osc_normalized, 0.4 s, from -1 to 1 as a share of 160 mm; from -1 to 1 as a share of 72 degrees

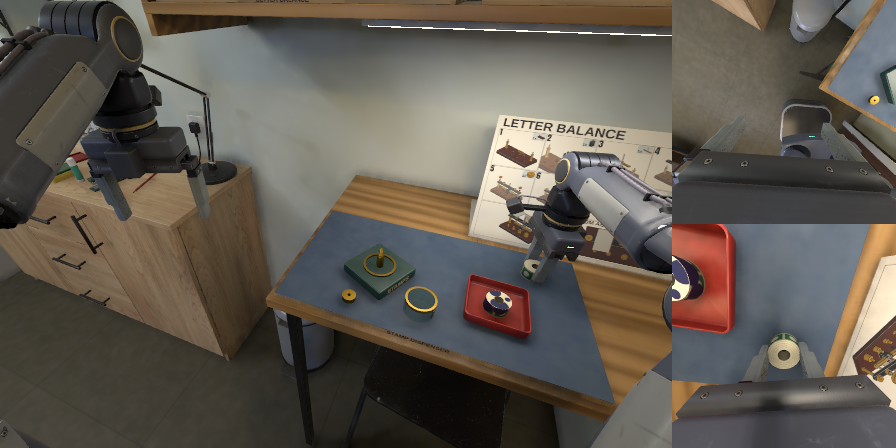R 516 -436 34, 0 0 -100, 98 -19 0, 40. L 453 248 236, 0 0 -100, 0 -100 0, 110. Base. Camera 60 -3 498, 80 -2 -60, -3 -100 0

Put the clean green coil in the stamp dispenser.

[0.000, 0.003, 0.068, 0.000, 0.000, 0.000, 0.31, 0.000, 0.000, 0.000, 0.000, 0.000, 0.000, -1.00, 0.000, 0.000, 0.000]
